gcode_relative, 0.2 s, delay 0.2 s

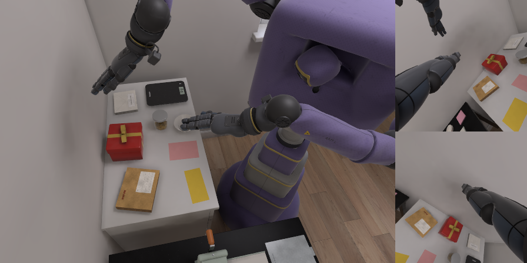R 532 -401 1293, -7 10 -99, 62 -77 -12, 27, tips 51 88 63, 26 130 84, 7 130 84. L 479 -171 1203, 8 -21 -97, -42 88 -23, 27, tips 51 -88 63, 26 -130 84, 7 -130 84. Camera 834 -4 1721, -52 -33 -79, -56 83 3

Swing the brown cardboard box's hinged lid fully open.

T1 G91 G1 X-0.2 Y-0.3 Z-19.0 A0.0 B0.0 C0.0 S27.0
T2 G91 G1 X-0.2 Y0.6 Z-18.2 A0.0 B0.0 C0.0 S27.1
